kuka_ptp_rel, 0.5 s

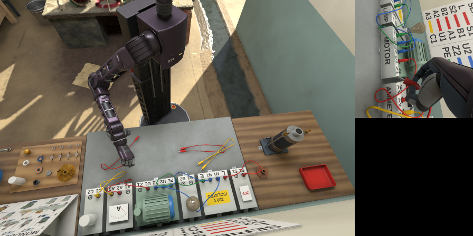R joints -43 34 32 108 24 -18 -16, 312 -497 123, 35 -54 -77, 94 18 30, 1, tips 15 28 90, 16 46 91, 5 38 52, -9 36 47, -18 35 42. Torso joints 788. Base. Camera 598 -461 1026, -31 33 -89, 68 73 3

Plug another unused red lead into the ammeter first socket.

PTP_REL {A1 15.17, A2 12.58, A3 -14.19, A4 -24.31, A5 -10.58, A6 17.46, A7 -11.46}
GRIP(0.0)
SET_thumb({thumb_x 1.0, thumb_y 2.0, thumb_z -3.0})
SET_index({index_x 0.9, index_y -2.0, index_z -3.0})
